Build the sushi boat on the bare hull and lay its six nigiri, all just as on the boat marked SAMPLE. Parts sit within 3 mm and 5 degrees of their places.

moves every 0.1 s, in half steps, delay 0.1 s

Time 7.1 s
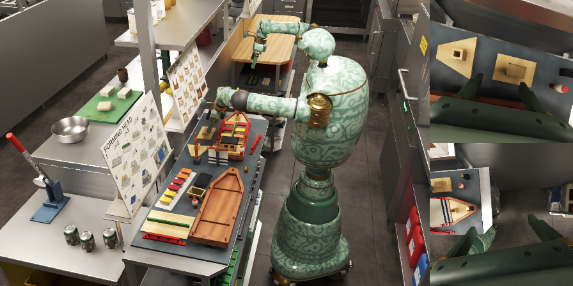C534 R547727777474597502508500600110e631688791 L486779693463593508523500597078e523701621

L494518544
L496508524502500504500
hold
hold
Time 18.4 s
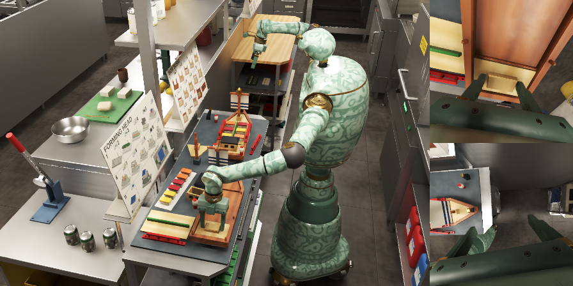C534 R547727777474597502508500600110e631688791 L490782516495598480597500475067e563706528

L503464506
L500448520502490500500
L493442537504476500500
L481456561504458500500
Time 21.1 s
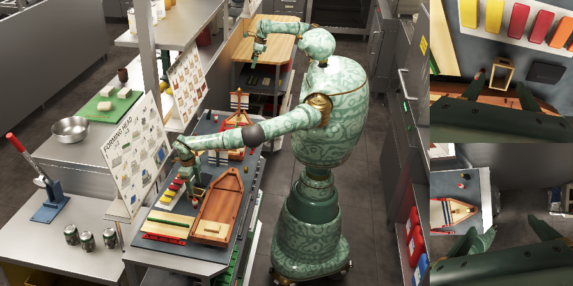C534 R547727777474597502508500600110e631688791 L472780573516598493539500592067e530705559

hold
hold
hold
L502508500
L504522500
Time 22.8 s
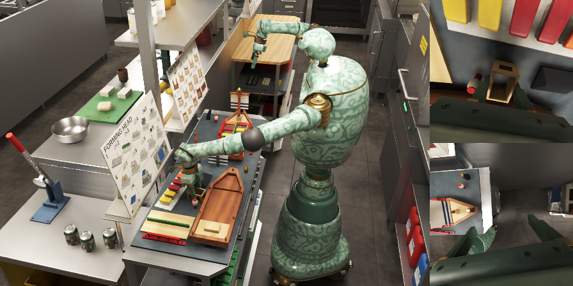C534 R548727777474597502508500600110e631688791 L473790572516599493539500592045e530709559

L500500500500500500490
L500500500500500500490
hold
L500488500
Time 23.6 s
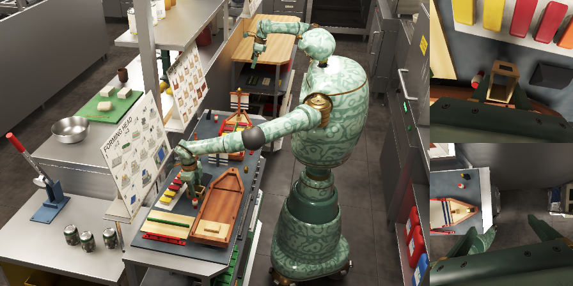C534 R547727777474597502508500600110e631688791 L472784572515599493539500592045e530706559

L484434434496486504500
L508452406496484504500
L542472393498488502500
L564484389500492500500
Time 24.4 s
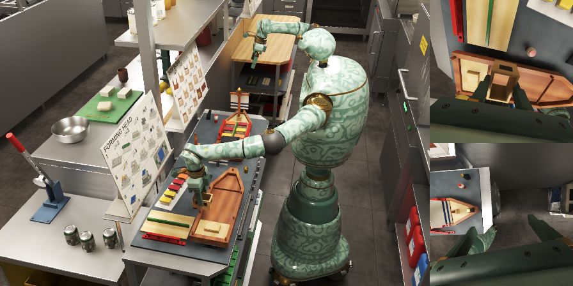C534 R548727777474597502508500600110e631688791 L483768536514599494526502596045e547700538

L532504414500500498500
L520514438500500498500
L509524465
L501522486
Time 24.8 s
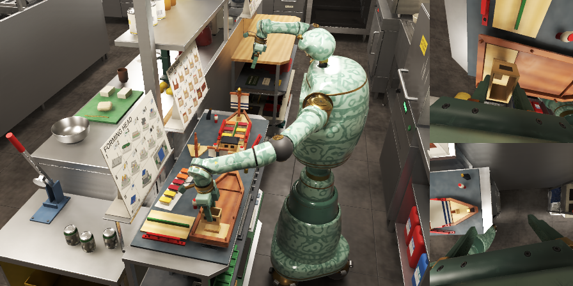C534 R548727777474597502508500600110e631688791 L491769518516599496525500597045e552702534

hold
hold
hold
L500502500
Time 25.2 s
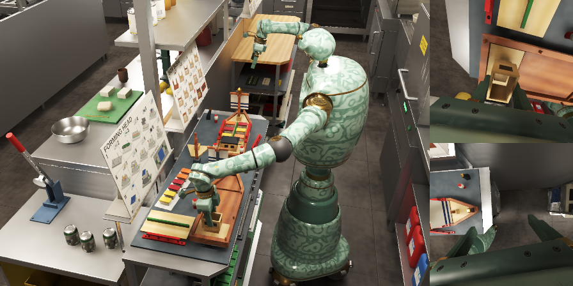C534 R547727777474597502508500600110e631688791 L491772516516599495525500597045e552703535

L500508500e494496503
L500510500
L500510498
L502510498
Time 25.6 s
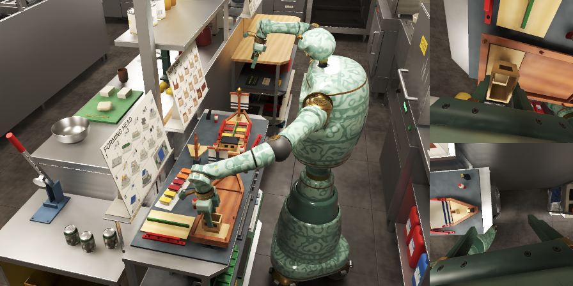C534 R547727777474597502508500600110e631688791 L491773516516599495525500597045e551703535

L500510500
L500510500
L500510500
L500510500
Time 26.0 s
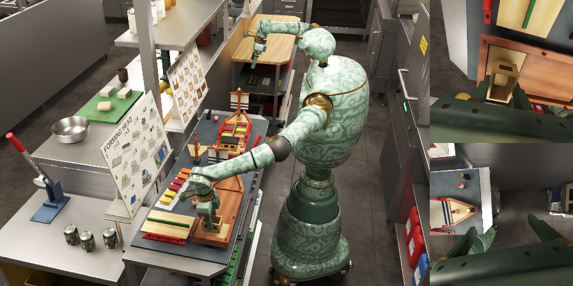C534 R547727777474597502508500600110e631688791 L491776516516599495525500597045e550704536

L500510500
L502508500
hold
hold
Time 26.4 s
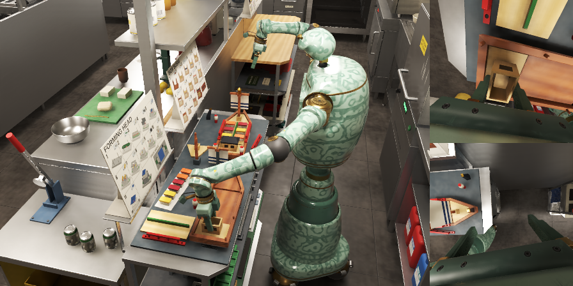C534 R548727777474597502508500600110e631688791 L491778516516599495525501597045e550705536

hold
L500500500500500500500
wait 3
L500500498500500500510
hold
hold
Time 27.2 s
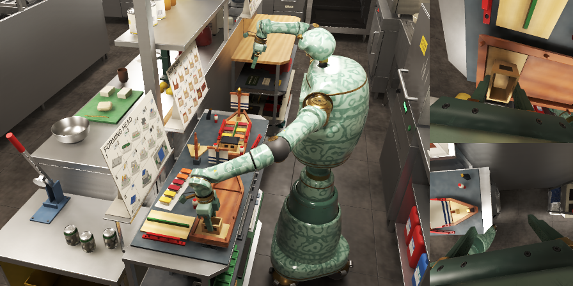C534 R548727777474597502508500600110e631688791 L491778516516599495525501597056e550705536

hold
L502492502
L498472502
L491454507
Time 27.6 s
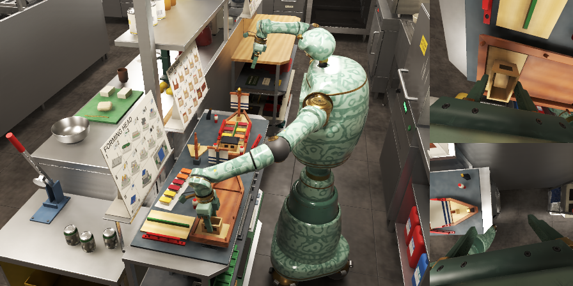C534 R547727777474597502508500600110e631688791 L491775516516599495526501597055e550704536

L480444522502500502500
L470450543501500506500
L462476569501498508500
L460502585503498508500
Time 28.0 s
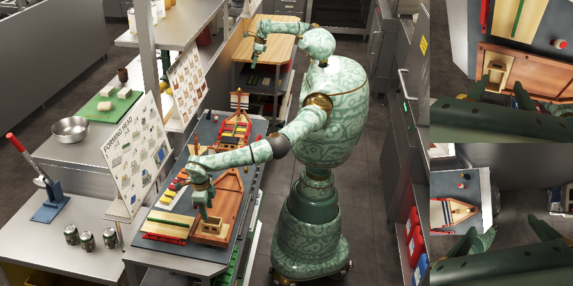C534 R547727777474597502508500600110e631688791 L486766523513599496525501597055e550701536

L458518591503498508500
L460526591503498508500
L462532591505500510500
L462536587505500510500e469504529
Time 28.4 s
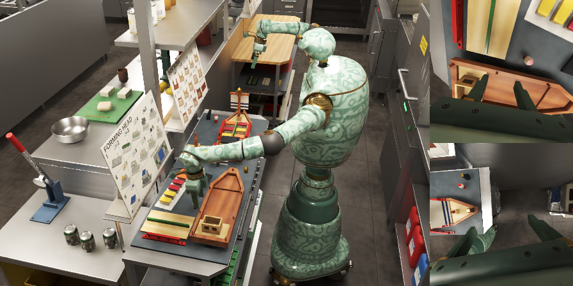C534 R547727777474597502508500600110e631688791 L476772545506600498524500597055e543702542

L460538585503500508500
L461536581501500506500
L464532571502500504500
L469528559502502504500
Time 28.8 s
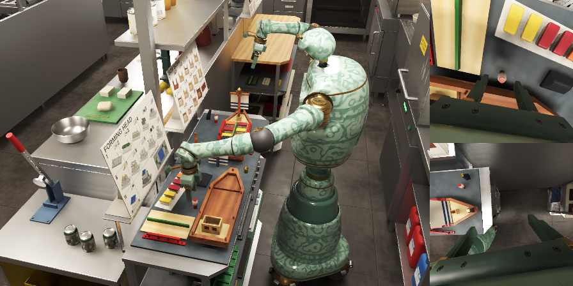C534 R547727777474597502508500600110e631688791 L467779562502600500524500597055e535704551

L476520544
L483512531
L493506513
hold
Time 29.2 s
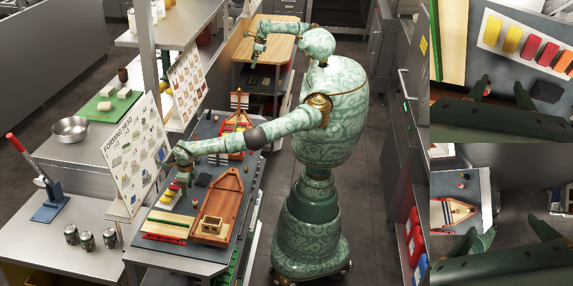C534 R547727777474597502508500600110e631688791 L463783569501600500525500597055e531706557

L500498500
L500498500
B500502500
B501509500
B501521500
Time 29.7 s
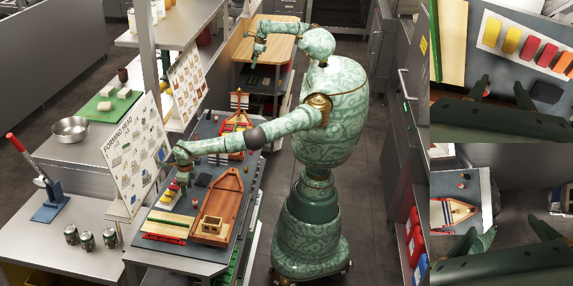C534 R547727776474597502508500600110e630688790 L463782568500600500525500597055e531706556

B502533500
B502542500
B503548500
B503550500
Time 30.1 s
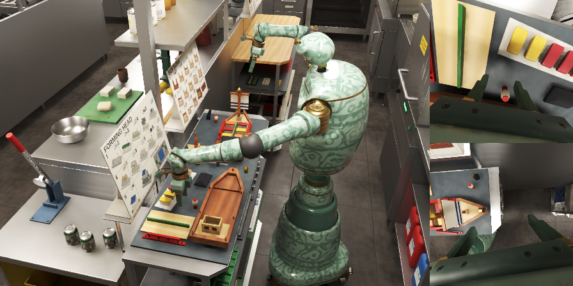C534 R543727762474597502508500600110e627688779 L458783554500600500525500597055e527706544

B503547500
B502540500
B502531500
B501520500
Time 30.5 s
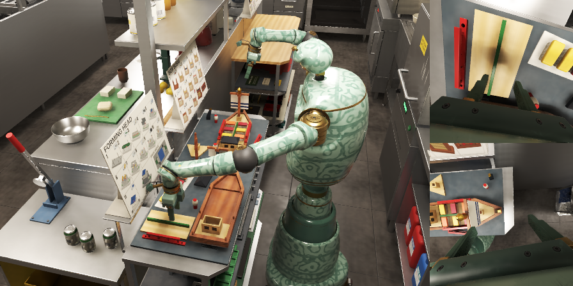C534 R536727743474597502508500600110e620688760 L452783535500600500525500597055e521706526

hold
hold
hold
hold
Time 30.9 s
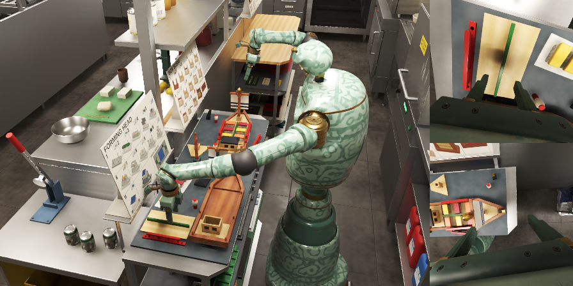C534 R536727741474597502508500600110e619688755 L451782533500600500525500597055e519706521

hold
hold
hold
L502498496500500500472
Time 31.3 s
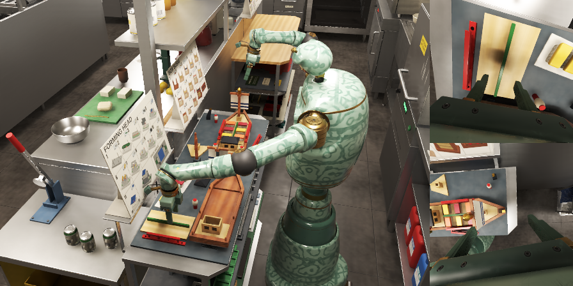C534 R536727741474597502508500600110e619688755 L451783533500600500525500597055e519706521

L503500492
L503500492
hold
L502498500
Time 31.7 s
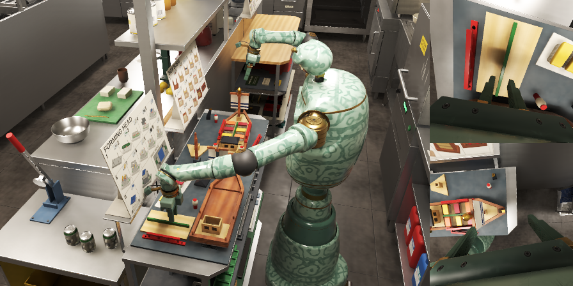C534 R536727741474597502508500600110e619688755 L452783532500600500525500597027e520706520

hold
hold
hold
L504512500500500502500
L506526501
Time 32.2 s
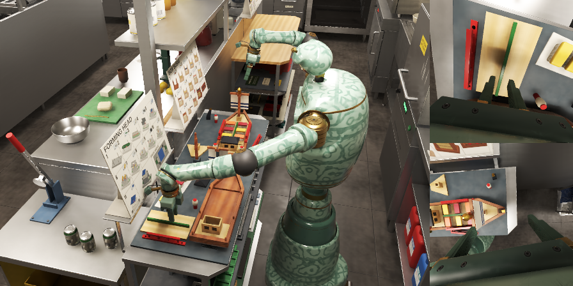C534 R536727741474597502508500600110e619688755 L452783532500600500525500597027e520706520

L504536498
L502536500
L502530500
L500520500
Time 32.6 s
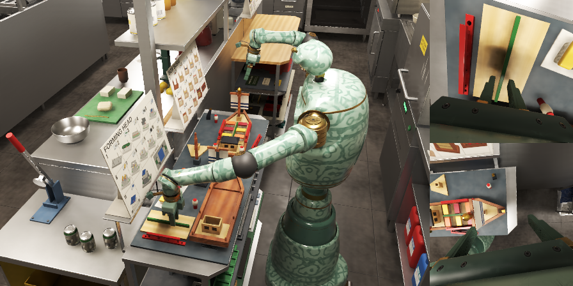C534 R536727741474597502508500600110e619688755 L452791532500600500525500597027e520711521

hold
hold
hold
L502500500500500500473
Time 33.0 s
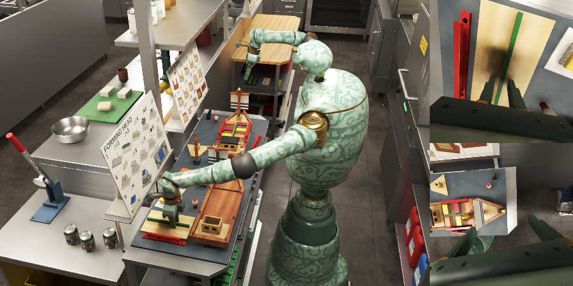C534 R536727741474597502508500600110e619688755 L452792532500600500525500597027e519711521

hold
hold
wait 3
L500490500
L500472500
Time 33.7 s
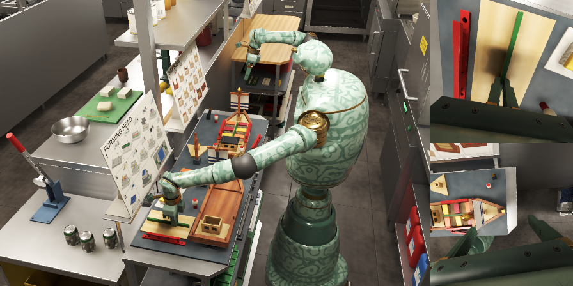C534 R536727741474597502508500600110e619688755 L452792532500600500525500597007e520711521

L501448506500502500500
L505426514500508496500
L518416528503522492500
L534420545505544490500e509458485
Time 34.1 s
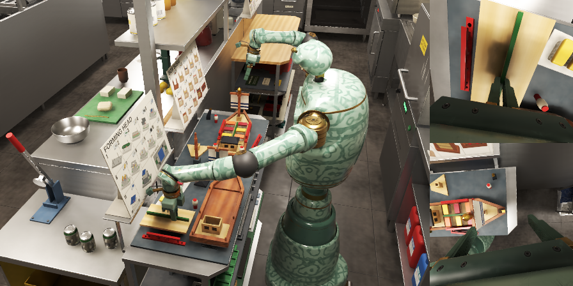C534 R536727741474597502508500600110e619688755 L453780534501600500529499596007e521704518

L549436553507560491500e512466481
L564452552507566491500e518474476
L572468547507566493500
L578478543506566497500
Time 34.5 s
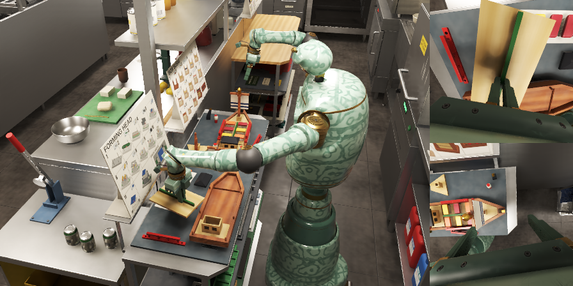C534 R536727741474597502508500600110e619688755 L464768545508600502567493574007e525698512

L581488533506566501500
L584494522506568503500
L584502508506566505500
L581512495503564506500
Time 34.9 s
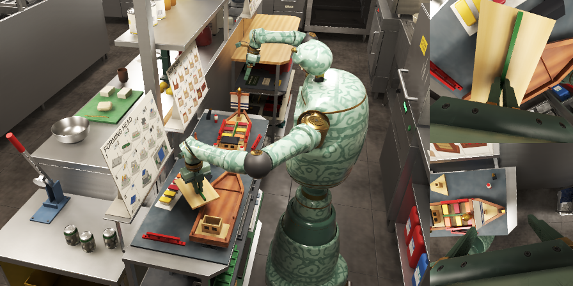C534 R536727741474597502508500600110e619688755 L479766551507600501592493539007e532699506

L574522481501566508500
L561528467501566508500
L543534468501554506500
L522536478500534504500
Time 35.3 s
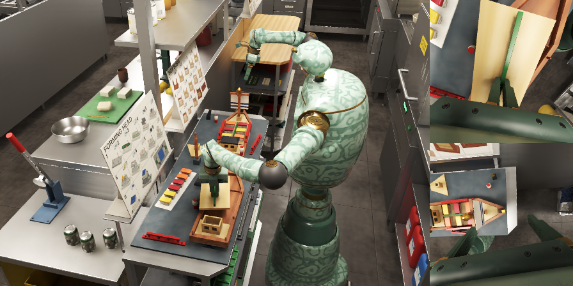C534 R536727741474597502508500600110e619688755 L495771546501600500599499486007e546703494

L509526491500518502500
L502512498
hold
hold
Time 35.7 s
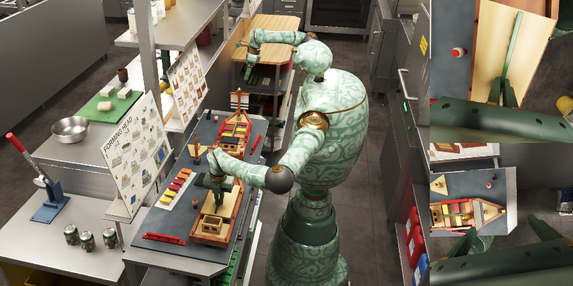C534 R536727741474597502508500600110e619688755 L497776544500600500597500474007e547704494

hold
L502500500
L502504496
L501508494
L500510496
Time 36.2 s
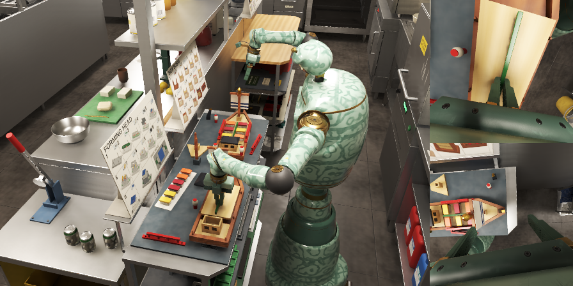C534 R536727741474597502508500600110e619688755 L497777544500600500597500474007e547705494

L500508500
L500508500
L502508500
L502510500
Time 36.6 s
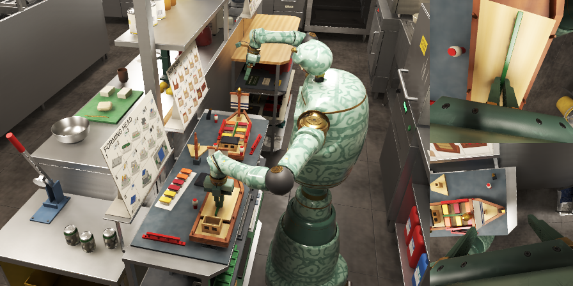C534 R536727741474597502508500600110e619688755 L497779543500600500597500474007e547705494

L500510500
L500508500
L500508500
L502508500
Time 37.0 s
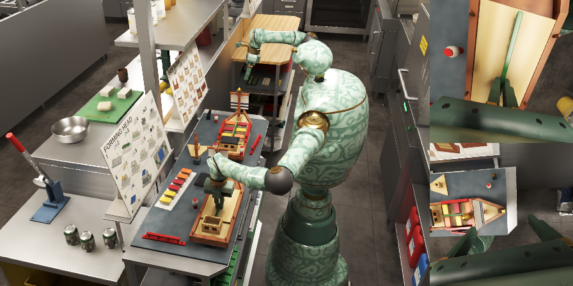C534 R536727741474597502508500600110e619688755 L497782543500600500597500474007e546706494

L502508500
hold
L500502500
hold
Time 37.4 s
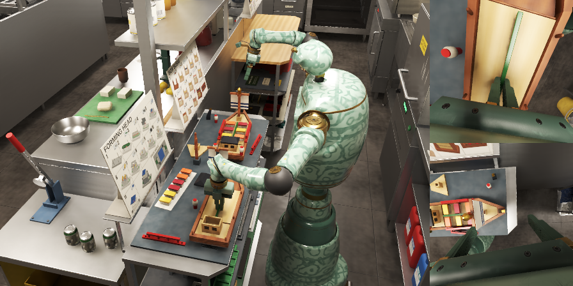C534 R536727741474597502508500600110e619688755 L497783543500600500597500474007e546706494

hold
L500498500
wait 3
L500500500500500500540
L500500500500500500540
L500500500500500500540
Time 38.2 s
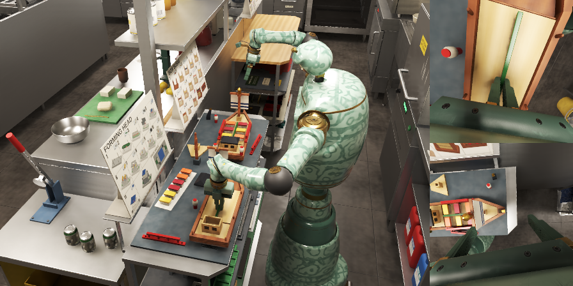C534 R536727741474597502508500600110e619688755 L497783543500600500597500474024e546706494

L502500500500500500538
hold
hold
L500490498
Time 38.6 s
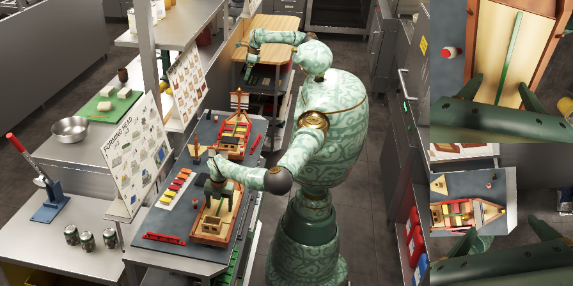C534 R536727741474597502508500600110e619688755 L497783543500600500597500474078e546706494

L500472498
L499454506
L498446524498502502500
L492454549496506502500
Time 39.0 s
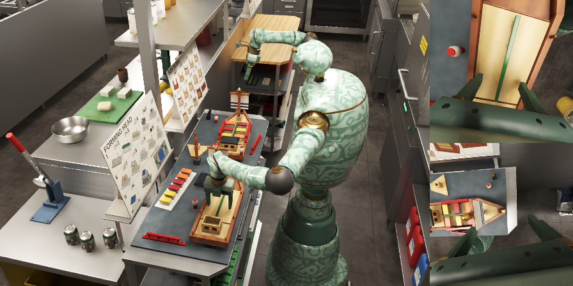C534 R536727741474597502508500600110e619688755 L497776544499600500597501474078e546704494

L481480581496508502500
L473500604496510500500
L468508612494510499500
L466508609494508501500e413492595
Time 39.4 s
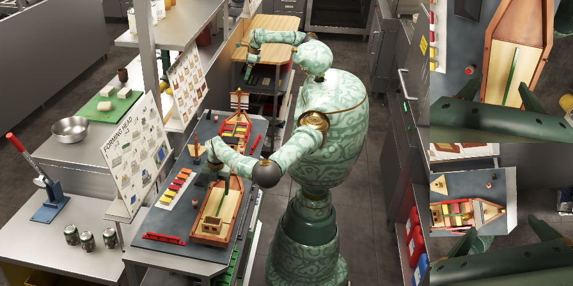C534 R536727741474597502508500600110e619688755 L493772560498600497595501469078e535703503

L464508609494506503500
L462510607494506503500
L463518601494504503500
L468524591491500505500
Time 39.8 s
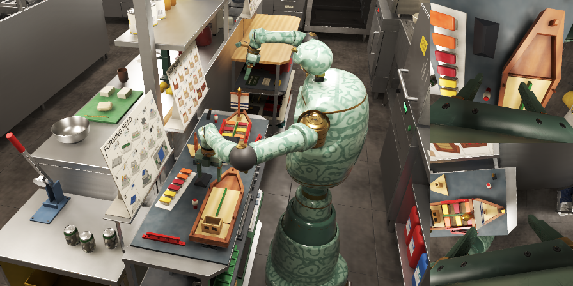C534 R536727741474597502508500600110e619688755 L485775586497600491593499464078e515703530

L477530574491498505500
L487532555494498503500
L493532537496498504500
L496524522
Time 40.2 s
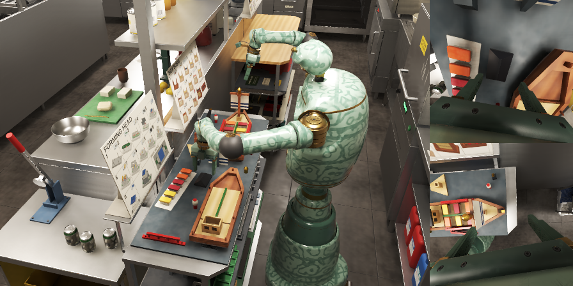C534 R536727741474597502508500600110e619688755 L480781601495599484594499465078e510707546

L499512508500500502500
hold
L500500498
hold
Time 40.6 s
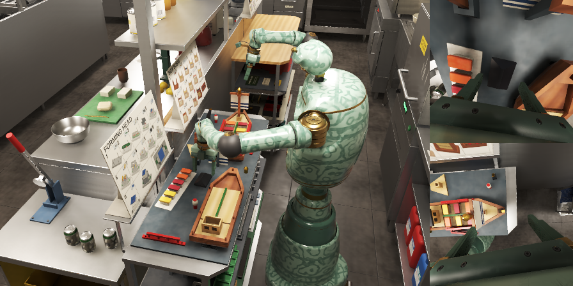C534 R536727741474597502508500600110e619688755 L480783603494598484594500465078e509708548

hold
L498514496
L497530494500498500500
L497540492
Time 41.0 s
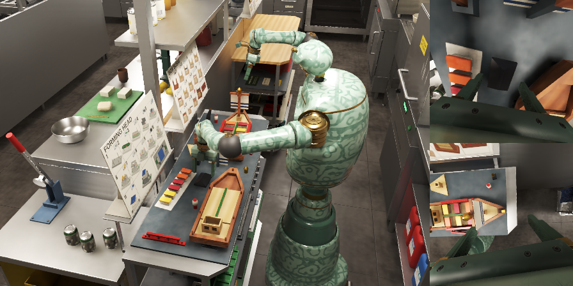C534 R536727741474597502508500600110e619688755 L480786602494598484594500465078e509709548

L497540492
L499534494
L498522496
L500512498
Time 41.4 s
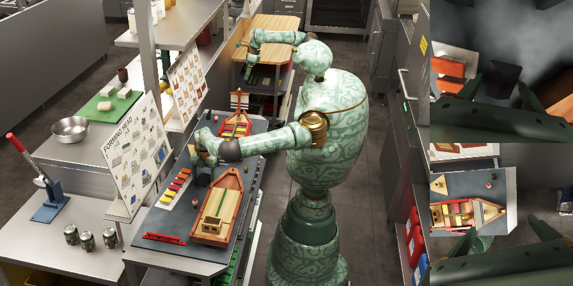C534 R536727741474597502508500600110e619688755 L479794601494598484594500466078e510714548

hold
hold
hold
L500498500500500500460
L500498500500500500460
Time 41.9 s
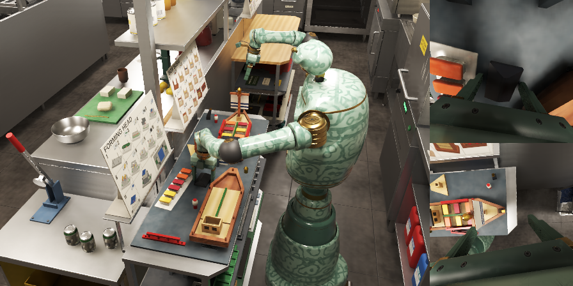C534 R536727741474597502508500600110e619688755 L479795601494598484594500466070e510715548

L502498500500500500460
L502500500500500500490
L500500498500500500490
L500498500500500500490
L500490498
L498476496
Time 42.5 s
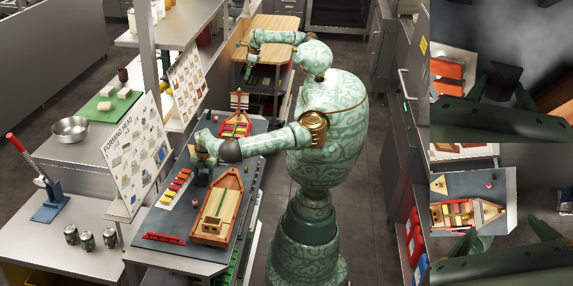C534 R536727741474597502508500600110e619688755 L479795601494598484594500466057e510715548

L493458483500492500500
L485446461500478498500
L482442436498464498500
L480440414496452496500
